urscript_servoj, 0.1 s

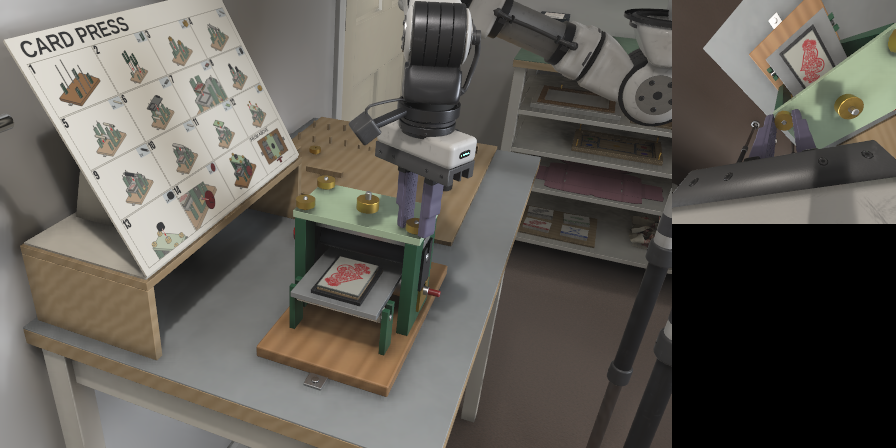R joints -6 109 -87 101 -70 89 43, 501 426 184, 0 1 -100, 90 -44 0, 23. Torso joints 618. Base. Camera 357 1095 550, 30 -82 -48, -93 -37 4
servoj([-0.1028, 1.9083, -1.5162, 1.7544, -1.2298, 1.5537, 0.7492])
rq_move(201)
set_torso([0.618])
set_base([0.000, 0.000, 0.0000])

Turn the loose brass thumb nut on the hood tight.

servoj([-0.1005, 1.9252, -1.5282, 1.7543, -1.2106, 1.5424, 1.2483])
rq_move(228)
